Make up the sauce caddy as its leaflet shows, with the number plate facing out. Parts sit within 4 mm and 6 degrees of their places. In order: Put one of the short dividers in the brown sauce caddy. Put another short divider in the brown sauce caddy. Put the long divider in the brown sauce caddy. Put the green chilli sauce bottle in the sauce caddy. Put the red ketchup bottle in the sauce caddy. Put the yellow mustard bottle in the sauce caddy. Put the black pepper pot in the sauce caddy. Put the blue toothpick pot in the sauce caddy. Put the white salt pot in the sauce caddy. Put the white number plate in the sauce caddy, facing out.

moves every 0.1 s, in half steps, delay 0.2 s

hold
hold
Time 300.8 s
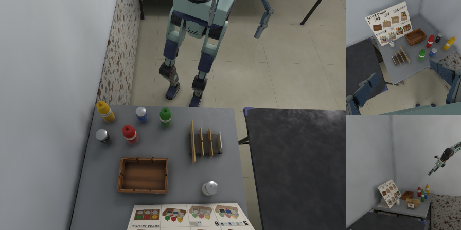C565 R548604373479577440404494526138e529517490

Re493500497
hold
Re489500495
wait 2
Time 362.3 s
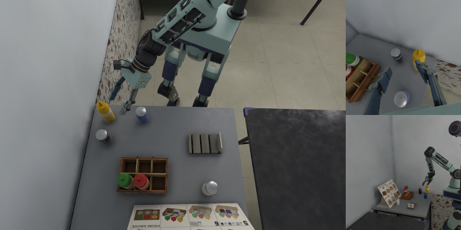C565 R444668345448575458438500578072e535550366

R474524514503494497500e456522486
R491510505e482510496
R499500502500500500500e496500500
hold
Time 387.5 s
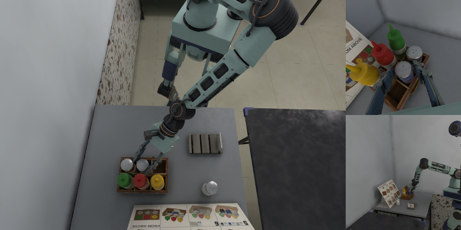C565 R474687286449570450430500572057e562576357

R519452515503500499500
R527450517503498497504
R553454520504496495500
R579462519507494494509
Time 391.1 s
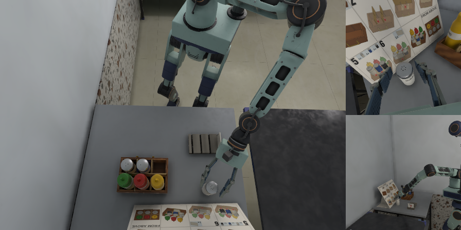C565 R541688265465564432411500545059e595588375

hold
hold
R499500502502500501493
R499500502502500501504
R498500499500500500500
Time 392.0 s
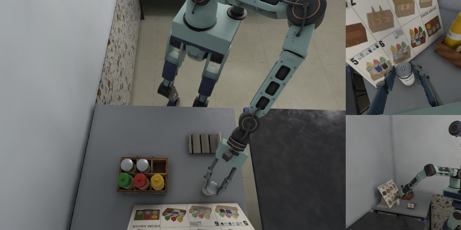C565 R541688265465564432411500545047e595588375

R494458504500502500500
R474440514500506500500
R448438527500512500500
R432438537500514500500
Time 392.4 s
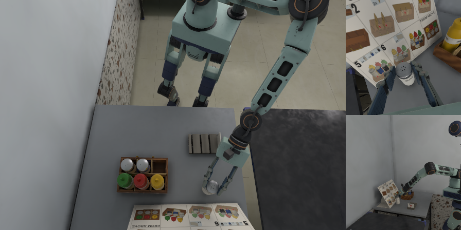C565 R539681267464564433412500547047e594581376

R425444543500514500500
R420452545499514502500
R417460546499514502500
R411466545499514502500
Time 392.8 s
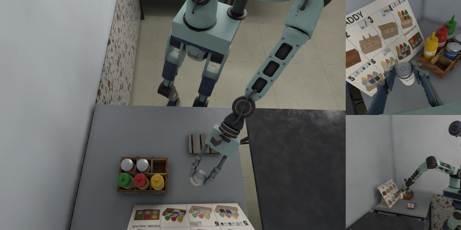C565 R525669274458564436416500555047e591571378

R411474540500514500500
R406488536500518500500
R408498528500518500500e468496474
R425508518501516503500e473506472
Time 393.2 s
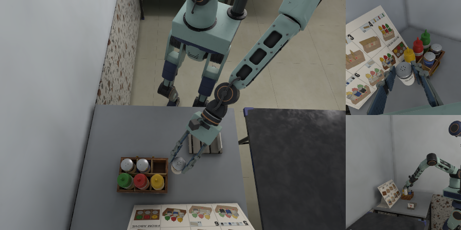C565 R503663285450564441424501565047e585564377

R449512510499512502500e482512476
R477510503500506500500e493512486
R493504501500502500500e498506495
hold
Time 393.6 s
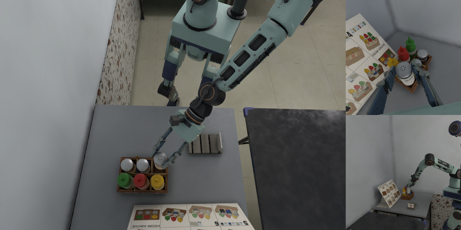C565 R491665287445563446430500571047e580565373

hold
R494504493
R490508489499500497500
R491516491
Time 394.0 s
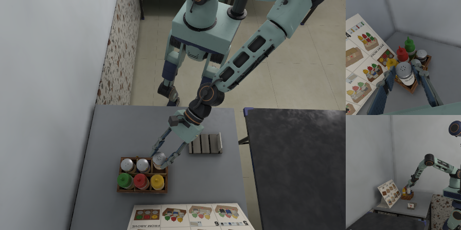C565 R491665287445563446430500571047e580566372

R497522497498500499500
R501532498
R501542498
R498548499
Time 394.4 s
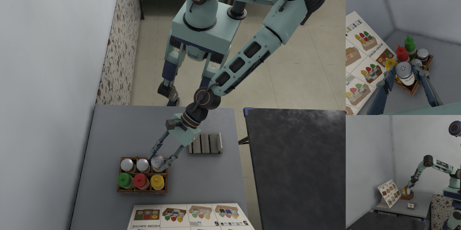C565 R490670285445564445430501571047e579571369

R499548502
R501546503
R502544501
R500534500
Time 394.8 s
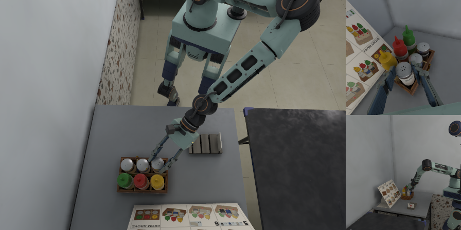C565 R489681285445564445430501571047e581581366

R500522500
R500510500
hold
hold
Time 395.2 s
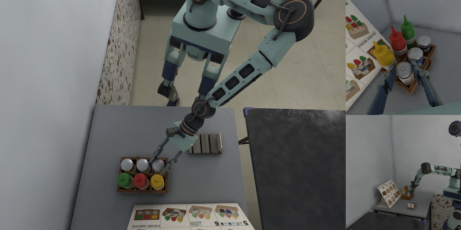C565 R490686285445563445430501571047e582586364

R500502500500500500510
hold
hold
hold
R505490504
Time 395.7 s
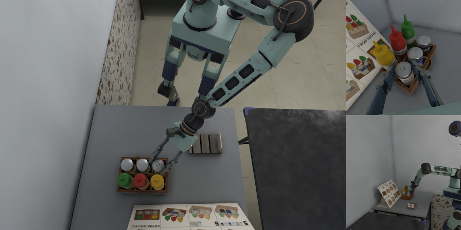C565 R490686285445563445430501571057e582586364

R508472510
R517458516500502500500
R528454522503504499500
R546460525503512499507
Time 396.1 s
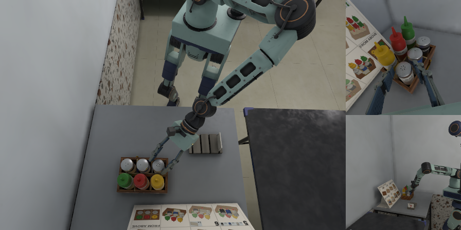C565 R491682287445563445430501572057e584581367

R572468531503524497500
R592478536504532495521
R598486536504534495500
R599494534504534495524
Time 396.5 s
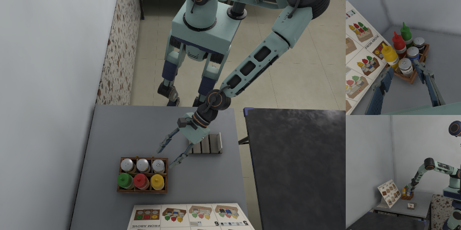C565 R500675292442565451437501578064e589574375

R601500533504534495500
R601506533505534494500
R599512533505532494500e522518519
R599520533503532493500
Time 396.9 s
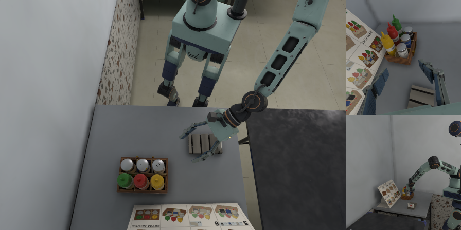C565 R524673300433569471461501592094e597571386

R599528533503532493500
R594536530503528493500
R590546530502526490500
R576544526502522492500
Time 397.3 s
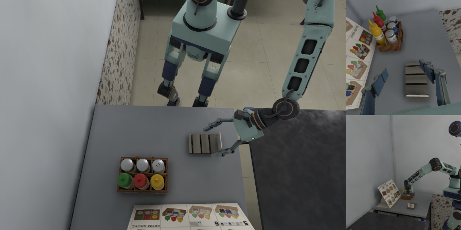C565 R546677307432573488483501599094e601577388

R556538521502518492500
R532526512
R513514506501504498500e504512500
Re504508502
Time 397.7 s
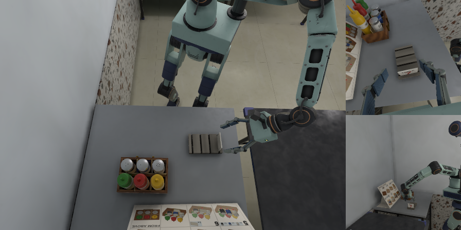C565 R559685312435576498497500600094e602582386

hold
hold
R495512502
R491526505
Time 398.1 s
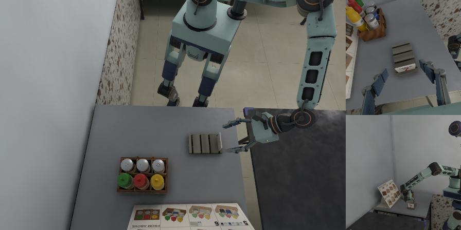C565 R561687313435576499498500600094e603584386

R488532503
R488530501
R491526500
R494520499
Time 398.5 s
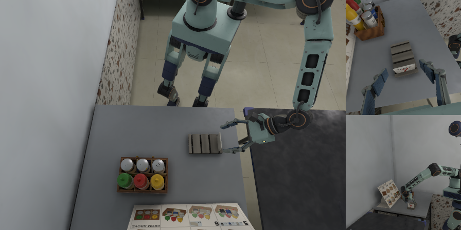C565 R559692313435576499499500600094e603587385

hold
hold
R500500500501500498468
hold
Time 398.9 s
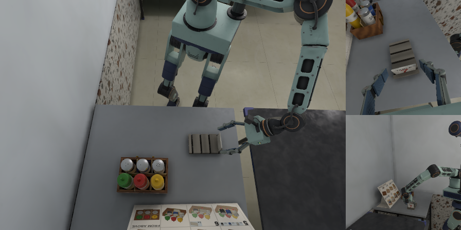C565 R558695313435576499499500600094e603588384

hold
hold
hold
hold
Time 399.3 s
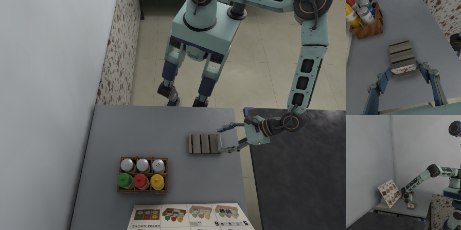C565 R558695313436577499499500600071e602588384

hold
hold
R500480500500500500490
R496458500500498500500
R475444497500488500500e500454520
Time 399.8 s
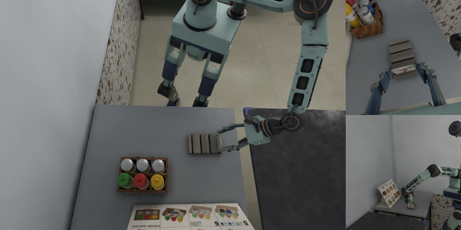C565 R558695313436577499499500600069e602588384

R451442493502478501500e496446522
R432444491504470502500
R424448489504466502500
R418456486504466502500
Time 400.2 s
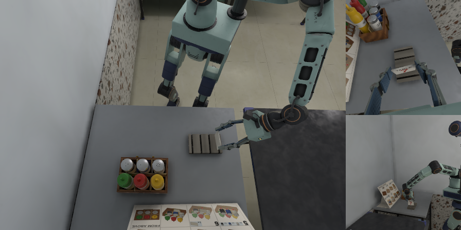C565 R551683312437577492487499599069e601575388

R416462486504464502500
R418470486503464503500
R420474487503464503500
R422480488503466503500
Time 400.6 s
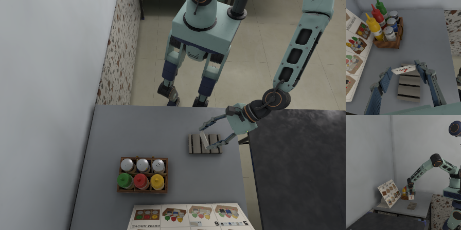C565 R533674309440577478461496592069e593562389

R422484488501466503500
R424490487501464503500
R427494486504464502500
R429498487504464502500
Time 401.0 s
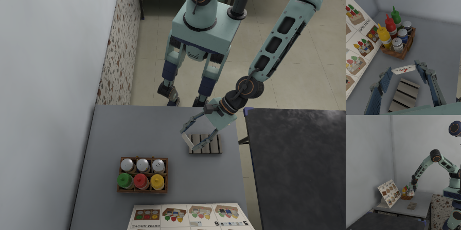C565 R515670307446576464438493578069e584554385

R431500488501464503500
R433504489499464502500
R434508490501466503500e431494459
R439512489501466503500e427498458
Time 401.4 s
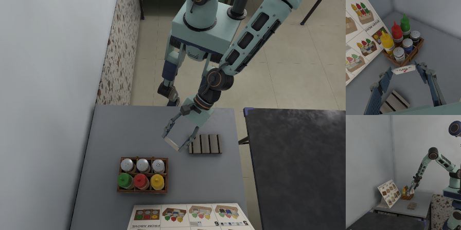C565 R500670304456576452419490558069e571551377

R443514489501464503500e429508458
R447518491501464503500
R447520491501464503500
R451522493499466502500
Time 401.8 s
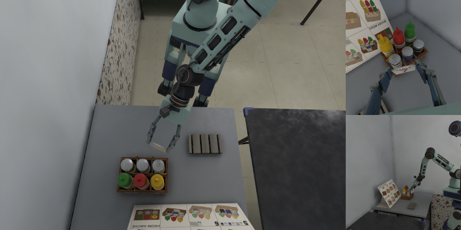C565 R487673302469576443407488535069e556552368

R457524493499468502500
R468520494499474502500
R478516496500482500500
R489508499500490500500
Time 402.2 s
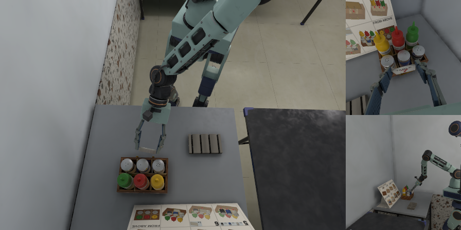C565 R477678300483576437402486510069e543559360

hold
hold
hold
R500502500
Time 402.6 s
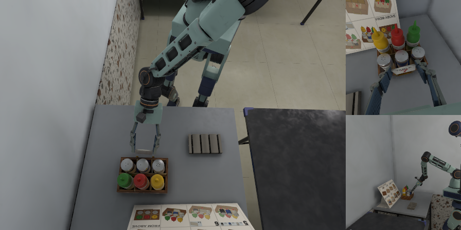C565 R475679300487576436401486504069e540560359

R501504498
R501508494
R502510492
R501510494
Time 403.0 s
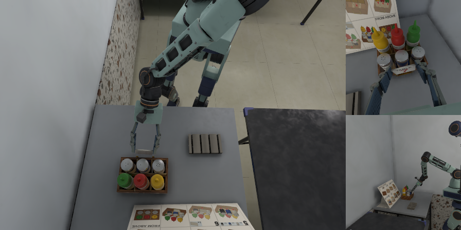C565 R475680300487576436401486504069e540561359

R501508494
R501508494500502500500
R501508494
R500508496
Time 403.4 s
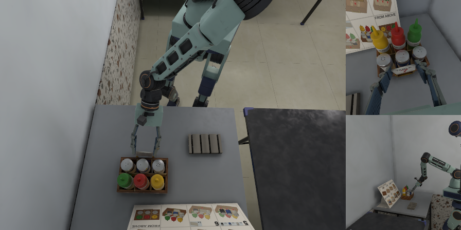C565 R475682298487576436401486504069e541563358

R499510497
R499510497
R501512498
R503510499498498499500
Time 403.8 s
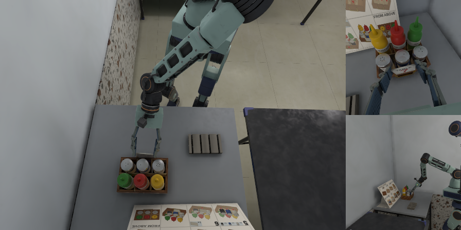C565 R475684297486576436401486505069e540564357

R505506498498496499500
R503502497500496496500
R499502497500498491500
R495504497498498486500
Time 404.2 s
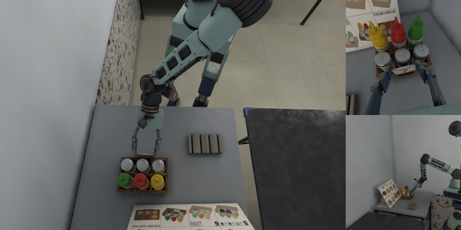C565 R476686297488576436401487503069e539566356

R492506498499500484500
R494508499500500487500
R496510498498500490500
R498512499
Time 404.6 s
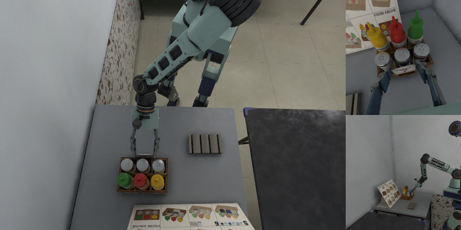C565 R474687297497577436400497502069e531566356

R499510497
R499510497
R498512499
R498512499
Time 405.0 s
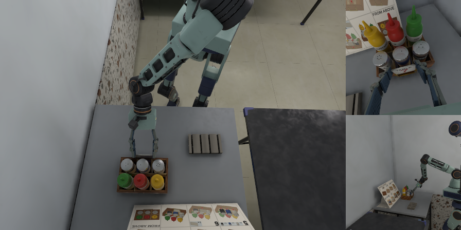C565 R474689297499576436400500502069e529568355

R498512499
R500512500
R500512500
R500512500
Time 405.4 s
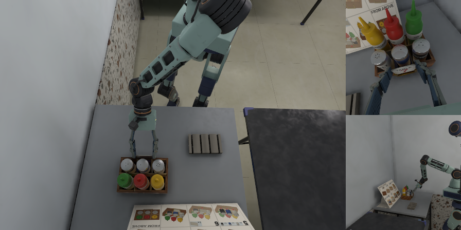C565 R474691297499576435400500502069e529569354

R498512499
R498512499
R501508498
R501504498
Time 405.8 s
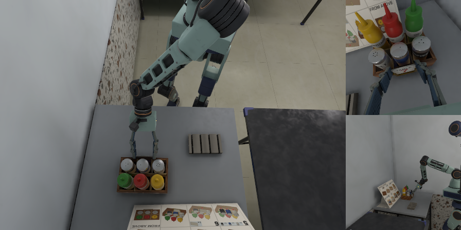C565 R474694298499576435400500502069e528571353

hold
hold
R500500500
hold
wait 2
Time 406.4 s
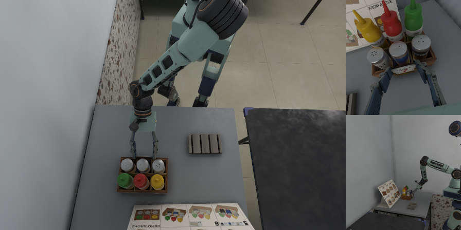C565 R474695298499576435400500502069e528572352

R500500500500500500511
hold
hold
hold
R499496502
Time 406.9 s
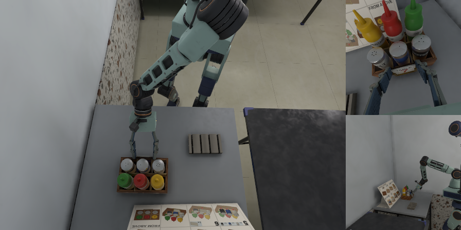C565 R474695298499576435400500502080e528572352

R501482507
R502466514
R503452523
R502446534
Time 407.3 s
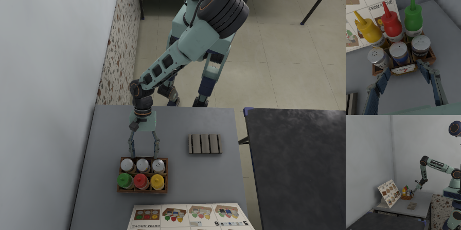C565 R474692299499576435400500502080e529569354

R506438549
R512436560
R515436562
R513446557
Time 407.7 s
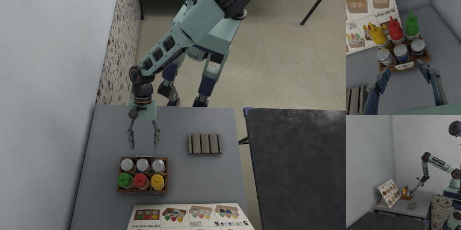C565 R474681306498576435400500502080e530559359

R512460545
R508474530
R504488515
hold
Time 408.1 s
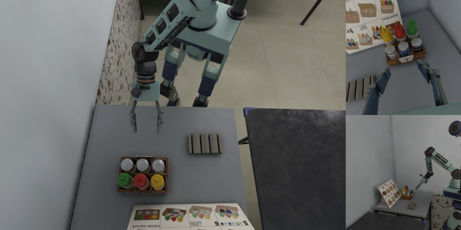C565 R477669318498576435400500502080e532547369

hold
hold
hold
hold
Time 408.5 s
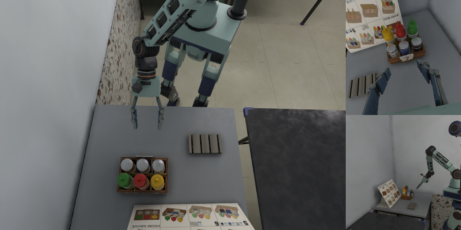C565 R478668320499576435400500502080e532545371

hold
hold
hold
hold
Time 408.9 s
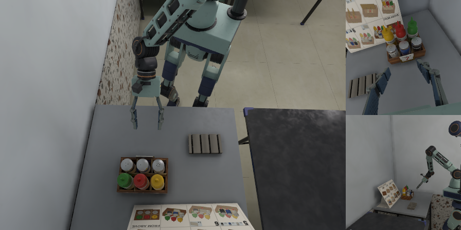C565 R478668320499576435400500502080e532545370

hold
hold
hold
hold
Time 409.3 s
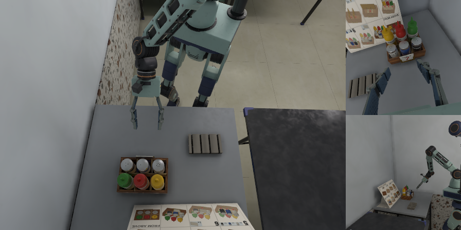C565 R478668320499576435400500502080e532545370

done
